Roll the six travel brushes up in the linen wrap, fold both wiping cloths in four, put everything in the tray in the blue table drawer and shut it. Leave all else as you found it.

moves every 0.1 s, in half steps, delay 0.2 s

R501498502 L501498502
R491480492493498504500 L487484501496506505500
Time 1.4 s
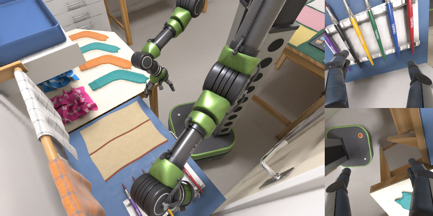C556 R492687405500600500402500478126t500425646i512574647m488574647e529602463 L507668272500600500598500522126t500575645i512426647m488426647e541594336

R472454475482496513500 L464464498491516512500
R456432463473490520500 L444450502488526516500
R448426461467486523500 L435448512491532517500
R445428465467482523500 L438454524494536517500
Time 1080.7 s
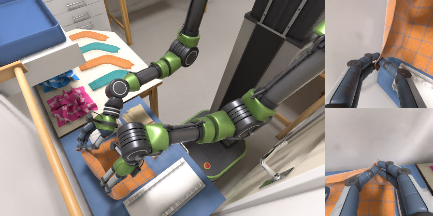C556 R424655316428547448442500581000t500494646i512505647m488505647e520632415 L453654281439567457549574546000t500505646i512495647m488497647e558623325

hold
R505498503 L506500502
R511500505 L511500505
R518502510 L518502510499500502500
R522502513 L524504514498500503500
R525502517 L527504517
R526506518 L527506517498500503500
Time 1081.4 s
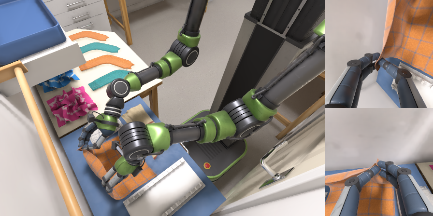C556 R426656317428547448442500581000t500494646i512505647m488505647e521632416 L454654282439567457549574546000t500505646i512495647m488497647e560624325

R527508517501500498500 L526508518
R526510516 L526512518
R526510516 L526512518
R525512517501500498500 L527514517
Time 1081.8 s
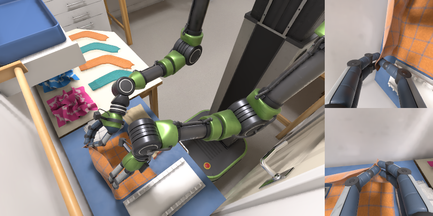C556 R430657320428547448442500581000t500494646i512505647m488505647e525633420 L459655285438565456548576545000t500505646i512495647m488497647e565627328

R525514517 L526514516
R524512514501500498500 L526516516
R524514514501500498500 L526516516501500498500
R523514516502500497500 L526516516
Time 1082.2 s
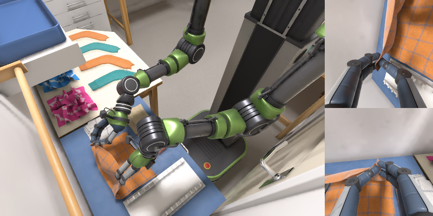C556 R434659323429548449442500581000t500494646i512505647m488505647e529634423 L463658288438565456547576545000t500505646i512495647m488497647e570629330

R523516516 L523516516501500498500
R523518516502500497500 L521518515501500498500
R522518513 L522520513502500497500
R520518514502502497500 L522520513502500497500
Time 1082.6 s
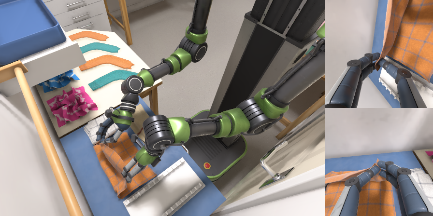C556 R439662326430550449442500581000t500494646i512505647m488505647e533634426 L468662291439566456548575545000t500505646i512495647m488497647e575630332

R520520514 L521520512503500495500
R520520514504500498500 L521522512
R521520512 L521522512503500495500
R521520512502500497500 L522522513503500495500
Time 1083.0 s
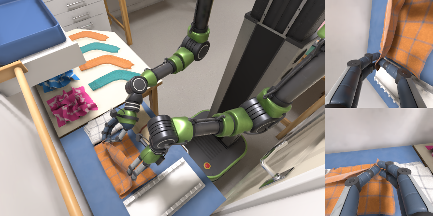C556 R442666328430552450442500582000t500493646i512505647m488505647e536634429 L472666294440568457550573546000t500505646i512495647m488497647e578631333

R521522512502500497500 L521522512503500495500
R520520514502500497500 L521524512503500495500
R518522513 L519524511503500495500
R518522513501500498500 L518524510503500495500
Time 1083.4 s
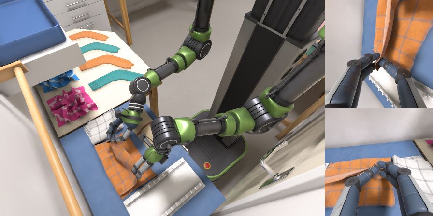C556 R446670331432554451442500581000t500494646i512505647m488505647e538634431 L475670296442570459552571548000t500505646i512495647m488497647e581632334

R518524510502500497500 L518524510505500493500
R516522509 L516524512505500493500
R516522509 L515524510505500493500
R515522510501500498500 L516522509503500495500
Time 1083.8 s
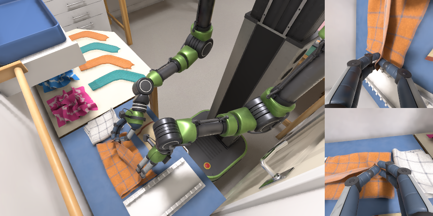C556 R449674333432556452442500581000t500493646i512505647m488505647e539634432 L478674297444573460554568549000t500505646i512495647m488497647e582632334

R513518509 L513518506503500495500
R508512506501500498500 L511512505
hold
hold
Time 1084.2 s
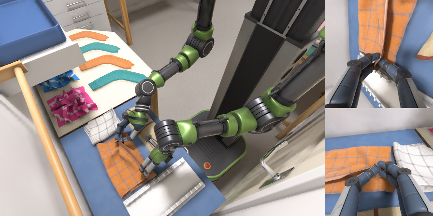C556 R451678334433557452442500581000t500494646i512505647m488505647e541634433 L480679299447576462557565551000t500505646i512495647m488497647e583632334

L502500501
R502498501
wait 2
R498496499 L498494499
R493490495499500502500 L493490495499500502500
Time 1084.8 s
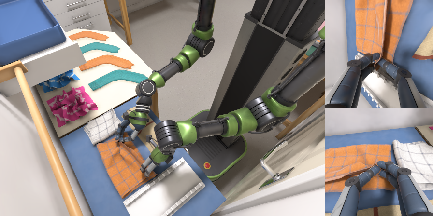C556 R451679334433557452442500581000t500494646i512505647m488505647e541634433 L481680300448576463557564551000t500505646i512495647m488497647e583632334

R487484491498500503500 L487482491498500503500
R482478487497500505500 L482478487497500505500
R479474485495500507500 L479474485495500507500
R476472486495500507500 L477470484495500507500
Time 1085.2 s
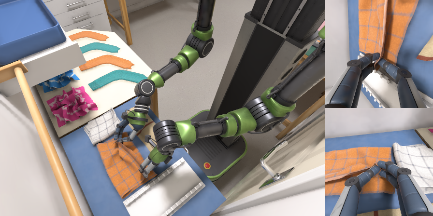C556 R450677333433556452442500581000t500494646i512505647m488505647e540634433 L479678298447576462556565551000t500505646i512495647m488497647e582632334

R474470484495500507500 L477470484495500507500
R475470483495500507500 L475470483495500507500
R475470483495500507500 L475470483495500507500
R474472482495500507500 L475468483495500507500
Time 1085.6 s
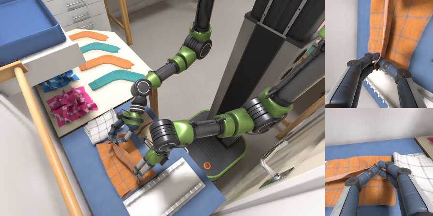C556 R444672330430552450442500581000t500493646i512505647m488505647e537634430 L474672295444572460553569549000t500505646i512495647m488497647e578631333

R473472483495500507500 L475470483497500505500
R474474484497500505500 L475470483497500505500
R474472484497500505500 L474470482
R475474483497500505500 L475470483498500503500
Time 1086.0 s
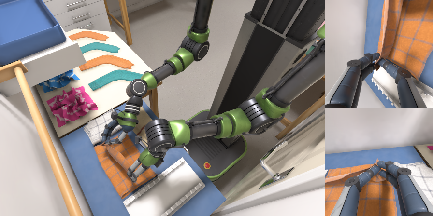C556 R440667327429548449442500581000t500493646i512505647m488505647e534634427 L470667292442569458551572547000t500505646i512495647m488497647e576631332

R474474482497500505500 L475470483498500503500
R474474482497500505500 L475472483497500505500
R475474483497500505500 L474472482
R475474483497502505500 L474470482497500505500
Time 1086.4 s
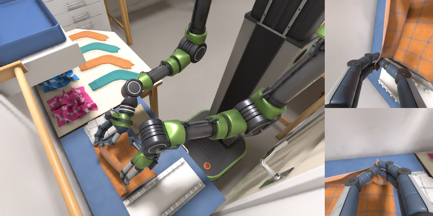C556 R435663323428545448442500581000t500493646i512505647m488505647e531634424 L465662289440568457550573546000t500505646i512495647m488497647e571629330

R477476484 L474472484
R477478484498500503500 L476474486498500503500
R482482487 L482480487498500503500
R487486491498500503500 L487484491
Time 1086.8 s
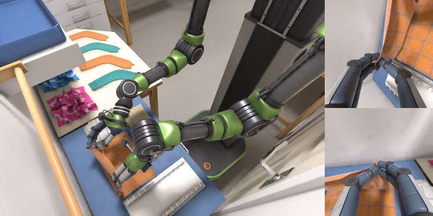C556 R430658320426542447442500582000t500494646i512505647m488505647e527633421 L460657285438565456548575545000t500505646i512495647m488497647e566627328

hold
hold
hold
hold
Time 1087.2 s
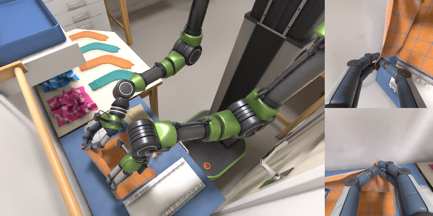C556 R428656318426541447442500581000t500494646i512505647m488505647e525633419 L457655284438564455547576544000t500505646i512495647m488497647e564626327

R503500502 L503502502
R507504505 L507504505
R510508507 L511508508501500498500
R513510509 L518512510
R515512510499500502500 L521516512501500498500
R518514510 L522516513501500498500
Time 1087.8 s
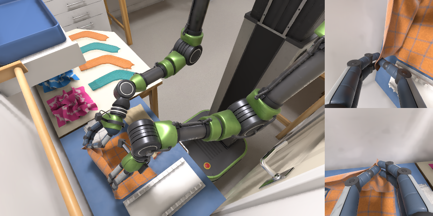C556 R429657319426541447442500581000t500494646i512505647m488505647e525633420 L458656284438565455547576545000t500505646i512495647m488497647e564626327

R519516511499500502500 L521516515501500498500
R519516511 L521518515502500497500
R516514512498500503500 L520518514
R516514512 L521518512502500497500
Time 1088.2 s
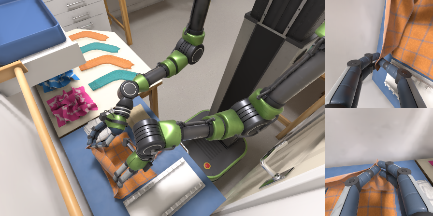C556 R431660320425540447442500581000t500493646i512505647m488505647e528634422 L461659286439566456548575545000t500505646i512495647m488497647e568628329

R518516513 L522518513
R518516513 L522518513502500497500
R518516513499500502500 L521518512
R518518513 L521518512502500497500
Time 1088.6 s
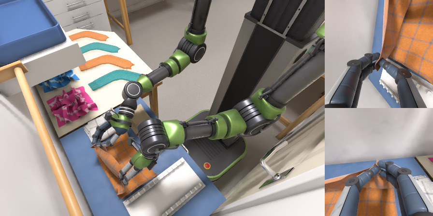C556 R434663322425538446442500581000t500493646i512505647m488505647e531634424 L465663289440567457549574546000t500505646i512495647m488497647e571629330

R518520513 L521520512
R519518511 L521520512502500497500
R519518511 L521520512502500497500
R521518512 L519520511502500497500
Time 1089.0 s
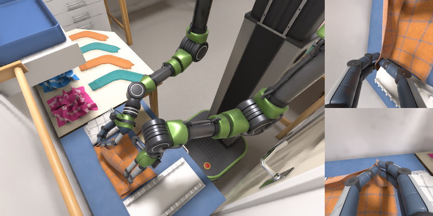C556 R437666325425538446442500581000t500493646i512505647m488505647e533634426 L468666291441569458551572547000t500505646i512495647m488497647e574630331

R518518513 L518518513502500497500
R516516512 L516518512502500497500
R515514510 L513514509
R511510508 L511510505
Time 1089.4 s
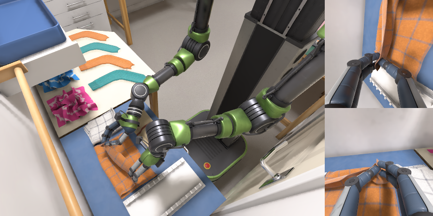C556 R441670327425538446442500581000t500493646i512505647m488505647e536634428 L472670293443571459552570548000t500505646i512495647m488497647e576631332

L508504503
hold
hold
hold
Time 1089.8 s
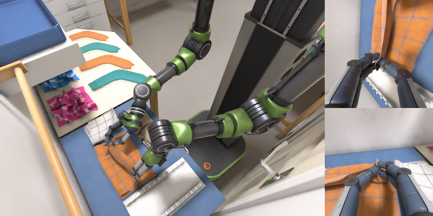C556 R442672328425538446442500581000t500493646i512505647m488505647e537634430 L473672295443572459553570549000t500505646i512495647m488497647e578631333

R503500502 L503500502
R505500503 L505502503501500498500
R510502507 L508506506
R513502509 L511508508
R515504510 L513510509
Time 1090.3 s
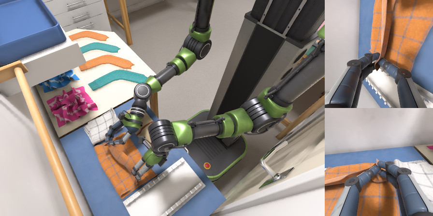C556 R443672328425538446442500581000t500493646i512505647m488505647e537634430 L474673295444572460553569549000t500505646i512495647m488497647e578631333

R516504512 L515508510
R516504512 L514510508501500498500
R515502510 L514508508
R513502506 L510508507
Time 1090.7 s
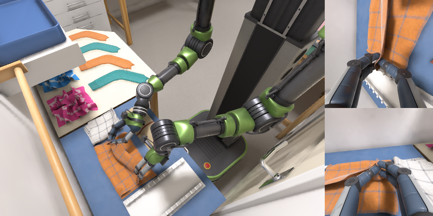C556 R445673330425538446442500581000t500493646i512505647m488505647e539634432 L476675296444572460553569549000t500505646i512495647m488497647e580632333

R510502507 L508504506
L505502503
R503500502
hold
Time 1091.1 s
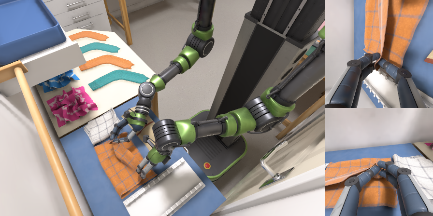C556 R447674331425538446442500581000t500494646i512505647m488505647e541634433 L477676298444573460554568549000t500505646i512495647m488497647e582632334

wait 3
Rt500509495i500493496m500494496
Rt500495499i500506499m500507499
Rt500482500i500518500m500518500
Rt500479500i500521500m500521500
Rt500483501m500516501
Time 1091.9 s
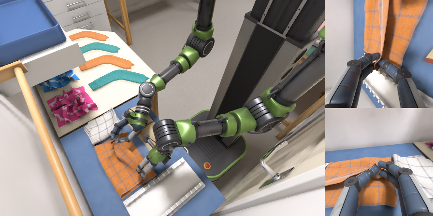C556 R447674331425538446442500581000t500492645i512508646m488508646e541634433 L477676298444573460554568549000t500505646i512495647m488497647e582632334

Rt500492500i500508500
hold
hold
hold
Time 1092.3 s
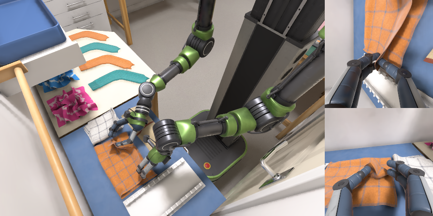C556 R447674331425538446442500581037t500472645i512526647m488526647e541634433 L477676298444573460554568549000t500505646i512495647m488497647e582632334

hold
hold
hold
hold
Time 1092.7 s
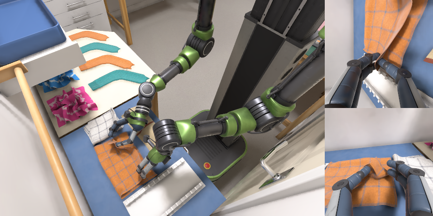C556 R447674331425538446442500581037t500472645i512526647m488526647e541634433 L477676298444573460554568549000t500505646i512495647m488497647e582632334

hold
R505498503
R508498506 L503500502
R513498509501500498500 L504502501501500498500
R515498513 L506504502
R520498517502500497500 L504506501
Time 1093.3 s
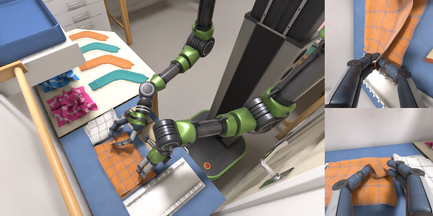C556 R448674332425538446442500581037t500472645i512526647m488526647e541634434 L477676298444573460554568549000t500505646i512495647m488497647e582632334

R522500518505500496500 L505506503501502498500
R523494516505500493500 L505504503
R521492515506500492500 L505504503501500498500
R521488515507500490500 L504504501
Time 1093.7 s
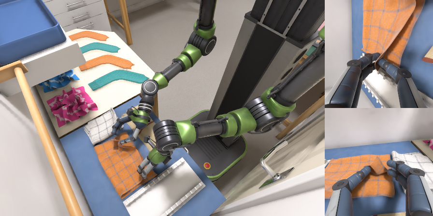C556 R451674334426540447442500581037t500472645i512526647m488526647e544634436 L478678298445574461555567550000t500505646i512495647m488497647e582632334

R520488517508500489500 L503504502501500498500
R518486515508500489500 L503504502
R518486515508500489500 L503502502501500498500
R520486514508500489500 L504502501
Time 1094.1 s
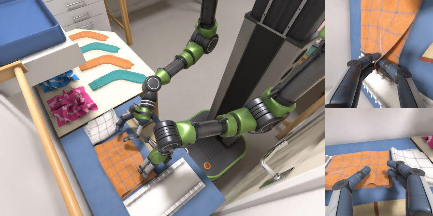C556 R455672337428547448442500581037t500472645i512526647m488526647e547633439 L479678298446574461555566550000t500505646i512495647m488497647e582632334

R518486513508500489500 L504502501
R515488510507500490500
R511492508505500493500 L503502502
hold
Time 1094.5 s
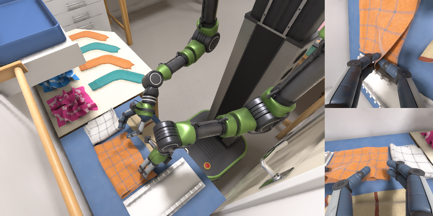C556 R458670340432554451442500581037t500472645i512526647m488526647e548633440 L479679298446575462556566551000t500505646i512495647m488497647e582632334

hold
R502498501
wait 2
L502498501501500498500t500487493i500510495m500509495
L502496501t500500497i500499498m500498498
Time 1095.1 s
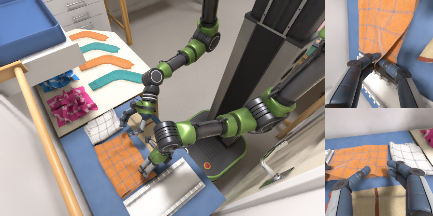C556 R459670341433557452442500581037t500472645i512526647m488526647e549633441 L479680299446575462556566550000t500505646i512495647m488497647e582632334

L502494501t500514499i500487499m500487499
L504492501501500498500t500519500i500483499m500487499
L503492502t500519501i500483500m500482500
Lt500509501i500491501m500489501
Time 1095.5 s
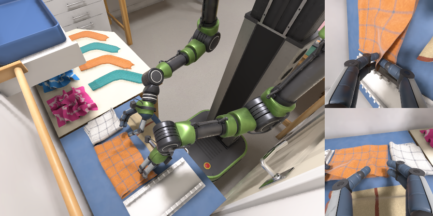C556 R459670341433557452442500581037t500472645i512526647m488526647e549633441 L479679299447576462557565551004t500511645i512490646m488491646e582632334

L502496501t500503500
hold
hold
hold
R500498500501500498500t500502500i500498500m500498500 L505498503t500503500i500497500m500497500
